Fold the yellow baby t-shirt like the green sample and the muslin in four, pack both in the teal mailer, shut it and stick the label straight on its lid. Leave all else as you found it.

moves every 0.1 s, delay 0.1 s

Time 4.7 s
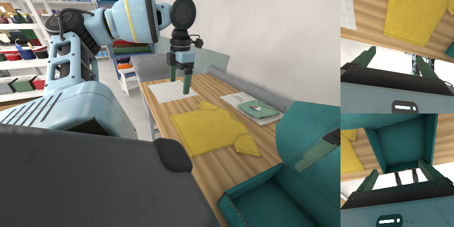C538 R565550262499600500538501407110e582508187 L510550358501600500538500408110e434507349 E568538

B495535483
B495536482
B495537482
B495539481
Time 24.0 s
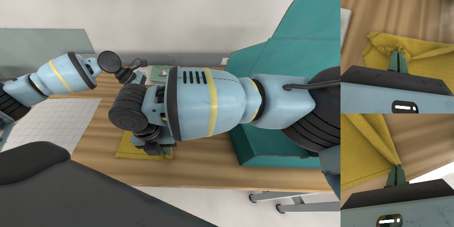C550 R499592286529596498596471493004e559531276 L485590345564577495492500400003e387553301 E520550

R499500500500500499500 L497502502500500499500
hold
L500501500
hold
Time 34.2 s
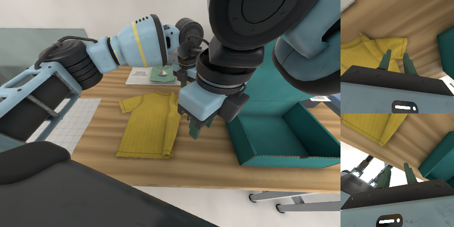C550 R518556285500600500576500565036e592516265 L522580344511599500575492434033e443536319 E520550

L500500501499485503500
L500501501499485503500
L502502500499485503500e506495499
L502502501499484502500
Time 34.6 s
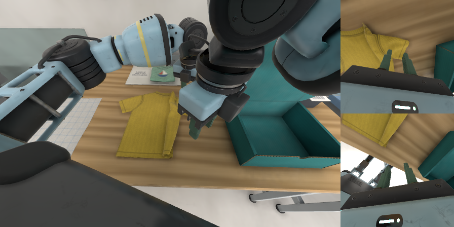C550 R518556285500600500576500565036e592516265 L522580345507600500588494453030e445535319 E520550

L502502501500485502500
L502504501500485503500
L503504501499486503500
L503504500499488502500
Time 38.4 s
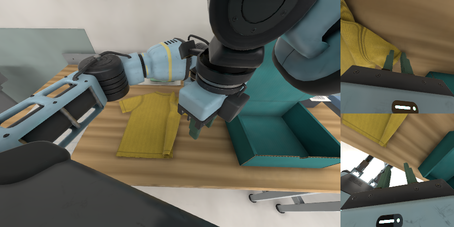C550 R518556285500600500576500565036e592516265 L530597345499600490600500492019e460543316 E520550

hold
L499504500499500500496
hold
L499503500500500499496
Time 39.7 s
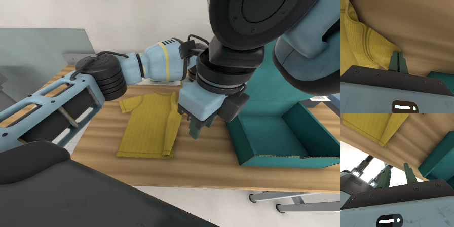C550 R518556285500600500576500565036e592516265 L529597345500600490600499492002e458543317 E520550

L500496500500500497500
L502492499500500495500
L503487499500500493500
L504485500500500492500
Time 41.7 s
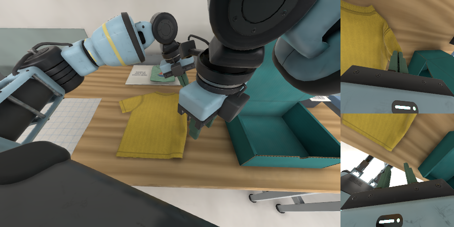C550 R518556285500600500576500565036e592516265 L517572346540592497591460493002e425540319 E520550

L490498501
L495499501
L498500500
hold
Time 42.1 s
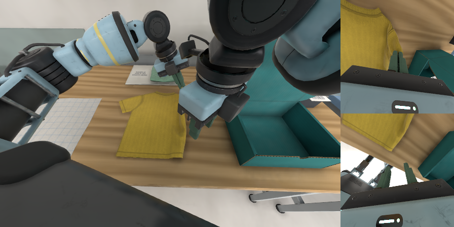C550 R518556285500600500576500565036e592516265 L514571346540591497591460493002e422540318 E520550

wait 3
L498500500500500499500
L496501500500500498500
L492503500500500497500
L489505501499500497500
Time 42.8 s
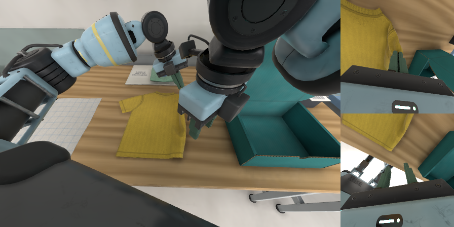C550 R518556285500600500576500565036e592516265 L513572346542591497590458493002e419541318 E520550

L486507501499500496500
L485508501500500495500
L484510501500500495500
L485511501499500495500
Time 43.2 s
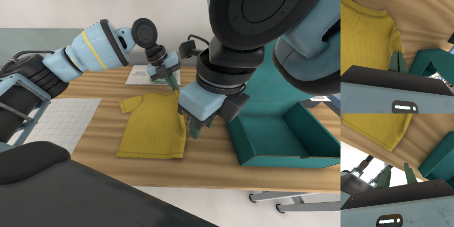C550 R518556285500600500576500565036e592516265 L507575346548588497588452493002e411545315 E520550

L485513501499500495500e479507492
L486513501500500495500
L487513501500500494500
L488513501499500494500
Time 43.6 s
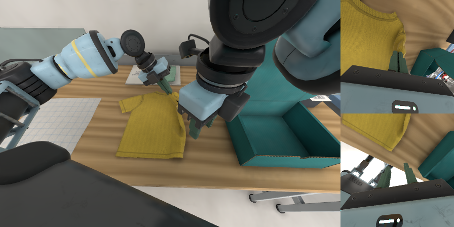C550 R518555285500600500576500565036e592516265 L501580347554584496584446493002e402548311 E520550

L488513501499500495500
L489512501500500495500
L489511501500500495500
L489510501499500495500
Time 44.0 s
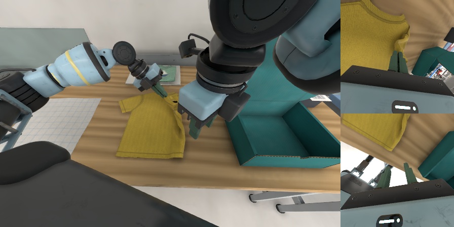C550 R518555285500600500576500565036e592516265 L496585347561579495579439493002e396552308 E520550

L490509501499499495500
L490509501500499495500
L492508500500500495500
L494507500500500496500
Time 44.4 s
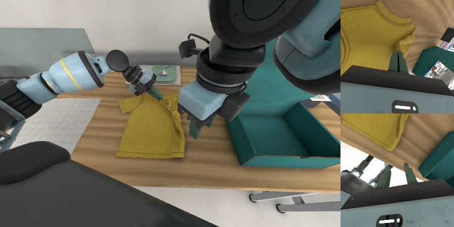C550 R518555285500600500576500565036e592516265 L491589348567574495574433494002e391555304 E520550

L496505501500500497500
L497502501
L498501500
hold
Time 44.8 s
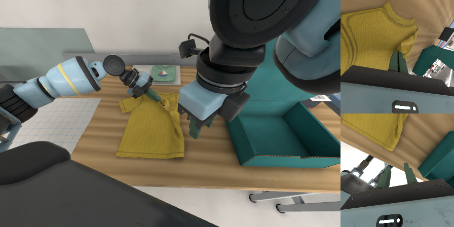C550 R518555285500600500576500565036e592516265 L490591348569572495572431494002e390556303 E520550

hold
hold
R500500500500502500500
R499500500500504500500
R499502500500506500500
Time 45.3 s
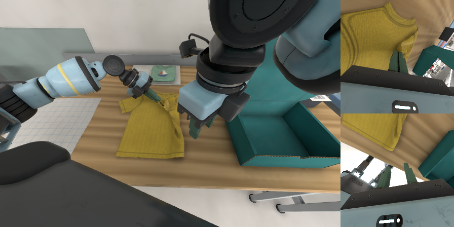C550 R518555285500600500578500563036e592516265 L490591348569572495572431494002e390556303 E520550

R498504500500509500500
R497507500500512500500
R496510500500514500497
R496514500500515500500
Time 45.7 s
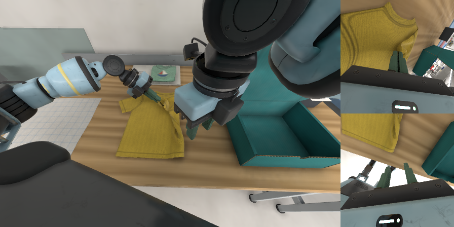C550 R517558285500600500587500549033e591516265 L490591348569572495572431494002e390556303 E520550

R496518500500516500500e500502501
R495521500500515500500
R495523500500515500500
R494525500500515501500
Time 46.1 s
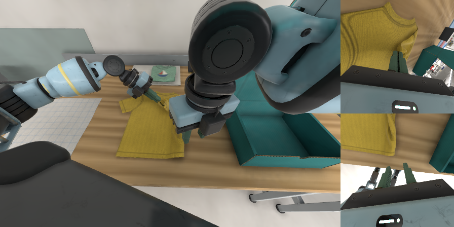C550 R515566285501600500595500530033e590517266 L490591348569572495572431494002e390556303 E520550

R494526501500515501500
R494528501500515500500
R495529501500515500497
R495530502500513500500e496510504
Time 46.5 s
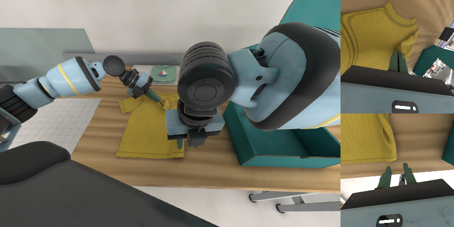C550 R513580286500600500600500504031e588524269 L490592348569572495572431494002e390556303 E520550

R495528503501510500500e495510504 Le500500500
R496522502501507500500 L500500500
R498514501500504500500
R499506501500502500500
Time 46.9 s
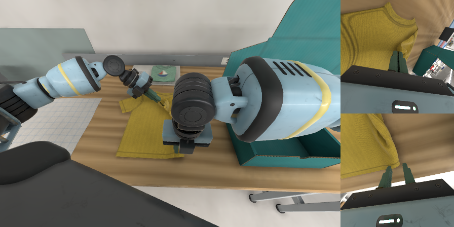C550 R511589286500600500600500493030e586528270 L490592348569572495572431494002e390556303 E520550

hold
hold
hold
R500502501
R500505502
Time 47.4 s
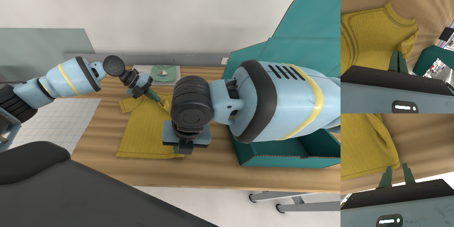C550 R511590287500600500600500492030e586529270 L490592348569572495572431494002e390556303 E520550

R501509503
R501511503
R500512502
R500512501
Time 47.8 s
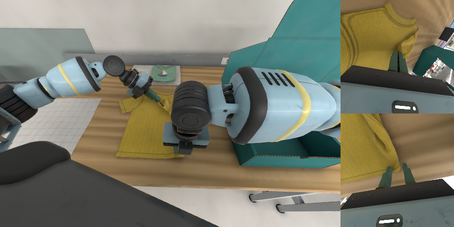C550 R511594288500600500600500492030e586531271 L490592348569572495572431494002e390556303 E520550

R500510500
R500507500
hold
hold
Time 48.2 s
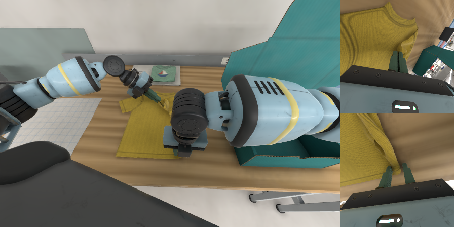C550 R511598288500600500600500492030e586533271 L490592348569572495572431494002e390556303 E520550

hold
hold
R500501500
R500502500
R500502500
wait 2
R499502500500500500496
R499502500500500500491
R499502500
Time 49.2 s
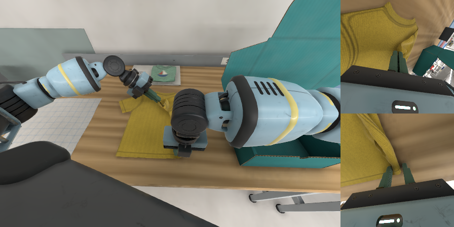C550 R511598288500600500600500492021e586533271 L490592348569572495572431494002e390556303 E520550

R499502500500500500495
R498502500
R499502500499500500495
R498502500
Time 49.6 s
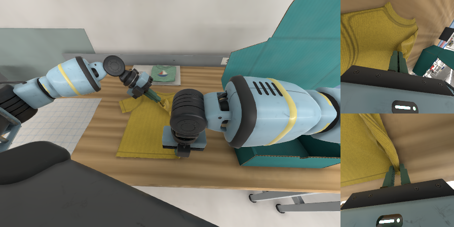C550 R510598288500600501600500492011e585534271 L490592348569572495572431494002e390556303 E520550

R499502500500500500497
R498502500
hold
R498502500500500499495
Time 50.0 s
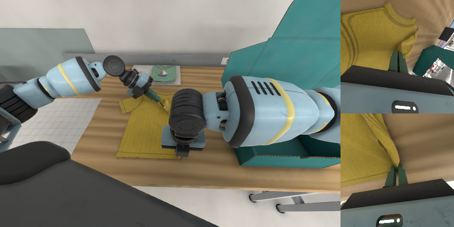C550 R509598288500600500600500492008e585534272 L490592348569572495572431494002e390556303 E520550

R498502500
hold
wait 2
R499501500
R498499500
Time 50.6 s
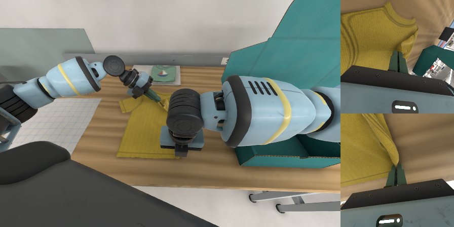C550 R509598288500600500600500492004e584534272 L490592348569572495572431494002e390556303 E520550

R496497500
R495494500500500499500 L499500500500500499500
R494491501500500498500 L498500500
R493489501500500497500e488490503 L498501500
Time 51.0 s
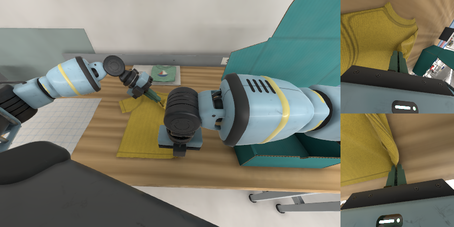C550 R508596288501600500600499492004e582533272 L490592348569572495571430494002e390556303 E520550

R492488500499500497500e486489503 L498501500
R491487500499500497500e485490503 L498500500500500499500
R490487500500500496500e484491503 L498500501
R490490501500500496500e483490503 L498501500
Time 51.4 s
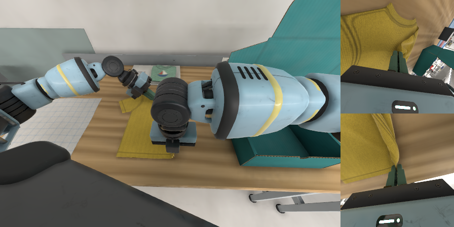C550 R504590288506600499600494492004e575527274 L489592348570571495571430494002e389556302 E520550

R489492501500500496500e482492503 L498500501
R489496500500500496500e482497503 L498501500500500499500
R489500500500500497500e482499503 L498501500
R490503500500500497500
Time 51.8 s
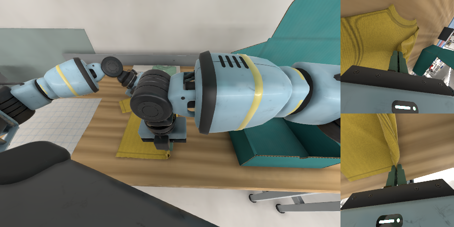C550 R499588288512599499599488493004e567526275 L488592348571570495570429494002e388556301 E520550

R491506500500500497500 L499500500
R491508500500500497500 L498502500499500499500
R492508501
R493508500500500499500 L498500501
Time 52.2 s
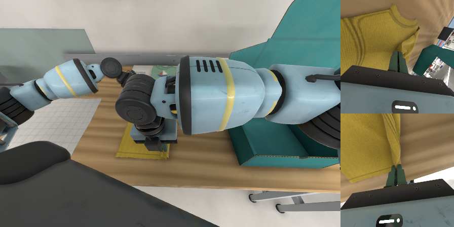C550 R495591288516599499598484493004e561527276 L487593348571570494570428495002e388557301 E520550

R495507500
R495506500500500499500e493510502 L499500500
R497504500e496512502 L499501500e498500499
R498502500e499510501
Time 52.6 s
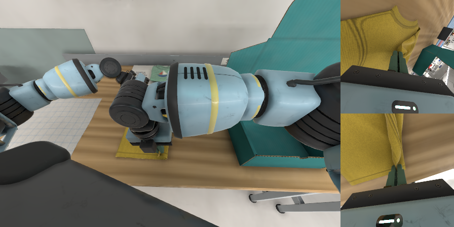C550 R492592288517598499598483492004e559529276 L486592348571570494570428495002e387556301 E520550

Re500503500
L500503499500500500500
hold
hold
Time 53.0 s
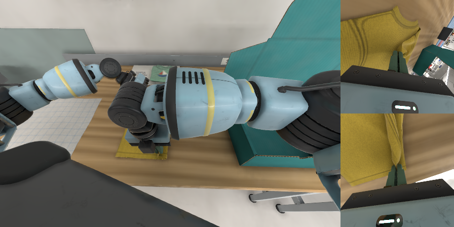C550 R492594289517599499598483492004e559532277 L486593348572570495569428494002e387557301 E520550

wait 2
R501499500
R503497500
R505495500
R507493500500500499500
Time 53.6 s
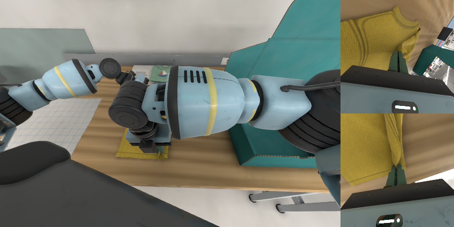C550 R493593288517599499598483492004e560531276 L486593348572570495569428494002e387557301 E520550

R510491499
R512490499499500499500
R514490499
R516491499500501498500
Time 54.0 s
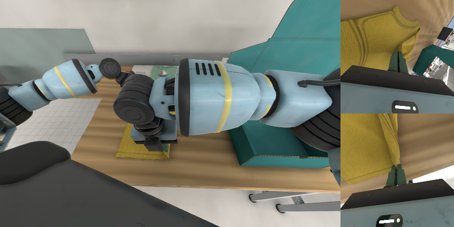C550 R498589288518598498598482493004e564529276 L486593348572570495569428494002e387557301 E520550

R517494498
R517497497500500499500
R518500497
R518502498500500499500
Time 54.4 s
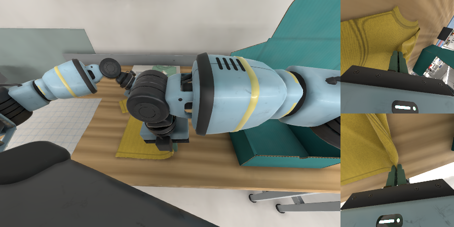C550 R506587287520598499598480492004e571528275 L486593348572570495569428494002e387557301 E520550

R517505499
R515507499499500499500
R509507499499500498500
R503505500500500497500
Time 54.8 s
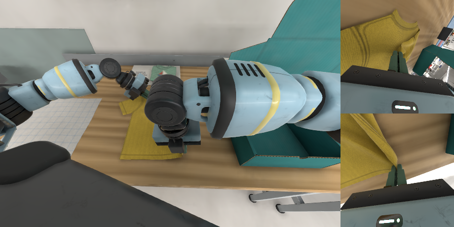C550 R512590287521598498597479492004e576529274 L486593348572570495569428494002e387557301 E520550

R496503500500500496500
R492501501500500495500
R488502501500500495500
R487503501500500495500
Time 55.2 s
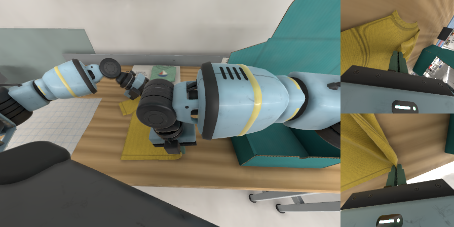C550 R509591287528596498596472492004e569529275 L486593348572570495569428494002e387557301 E520550

R488504501499500495500
R490505501500500496500
R492506501500500497500
R494505500500500497500
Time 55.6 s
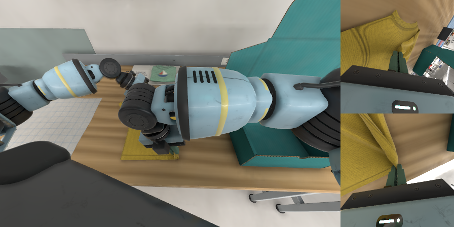C550 R504593287534594497594466492004e562530276 L486593348572570495569428494002e387557301 E520550

R496504500
R498503500500500499500
R499501501e498506501
Re501504500
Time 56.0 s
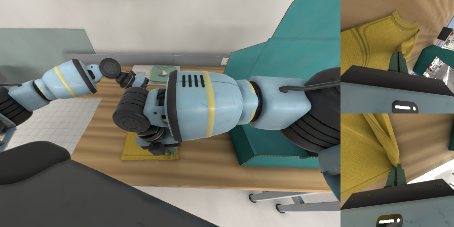C550 R503593287536593497593464492004e559531276 L486593348572570495569428494002e387556301 E520550

hold
hold
hold
hold
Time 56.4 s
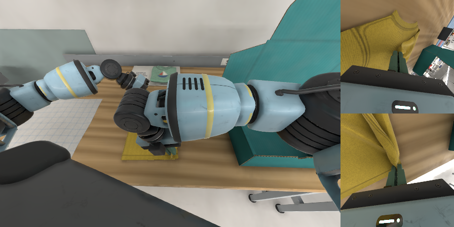C550 R503595288535593497593464492004e559533277 L487594348572570495569428494002e387557301 E520550

hold
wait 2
R499500500500500501510 L499499500500500500510
R497500500500500502518 L498499500500500500516
R494499500500500503500 L497498500
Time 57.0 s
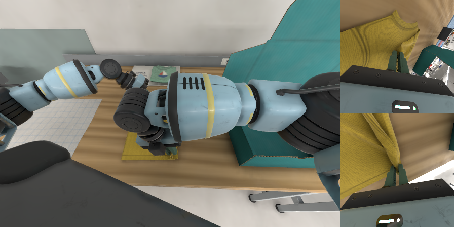C550 R503595288534594497594466492022e560533277 L486594348572570495569428494018e387557301 E520550

R491498501500500504510 L495498500500500500504
R489498501501500504500 L493498501
R489499501501500505504 L492498501
R489499501500500506500 L490497501
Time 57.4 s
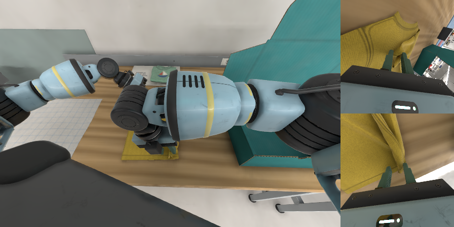C550 R499594288528596498596472492036e559533277 L483593349572570495569428494022e385556300 E520550

R489498501500500506500 L488496501500500502504
R489495501501500507500 L485495501500500504500
R491492500501500507500 L484492501500500504500
R494488500500500507500 L482489501501500505500
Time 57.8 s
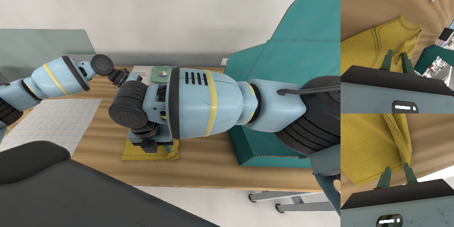C550 R494592288519598499598481492036e560534277 L477591349569573495572431494026e383554298 E520550

R496485500500499507500 L481488500501500506500
R498486501501498505500 L485489500500500506500
R500489501500497503500 L489490500500500505503
R503486501500494503500 L486486499500501506500
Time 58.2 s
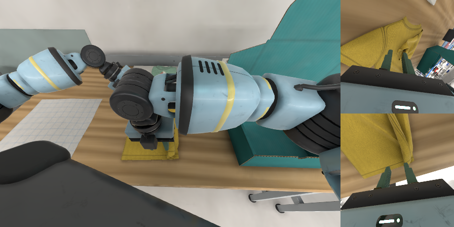C550 R493586289511599499599489495036e563532276 L470586349562578496578437494027e381551297 E520550

R505480501500491504500 L479480497500501509500
R509474501500488505500 L473476496501500511500
R513472501499487506500e522488495 L469475496501500513500
R516472501499487505500e522488494 L466476495501500513500e498491499
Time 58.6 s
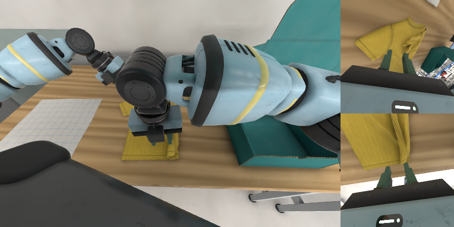C550 R496577289504600500600496509036e568530276 L461577348552586497585448493029e379547296 E520550

R518472501500488503500 L466478494501501513500e493486494
R523473500500489501500 L464481491501501514500
R528473499499490500500e526483489 L463480488501500514500
R534474497499490500500e530478485 L463483486500500514500
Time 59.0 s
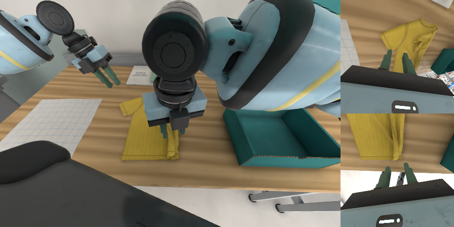C550 R507564289500600500596500528036e581523271 L443567344531595498595469492029e375540292 E520550

R536475496500491500500e531480483 L463484484500500513500
R536478496500492500500e530481481 L465486483501501512500
R533481497500492499500e527483481 L469489485501501511500
R525486498500494499500e519489486 L478493489500500508500
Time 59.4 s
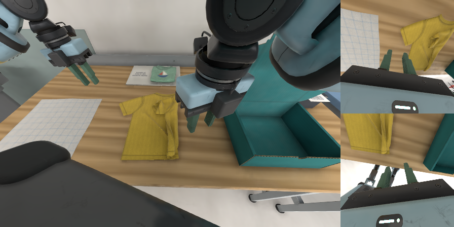C550 R522554288500600501591500541036e594514263 L428560337513599500599487492029e370537286 E520550

R516492498 L487497493499500505500
R507497499499499500500 L494499497
R502500500 L498500499500500501500
L500500500
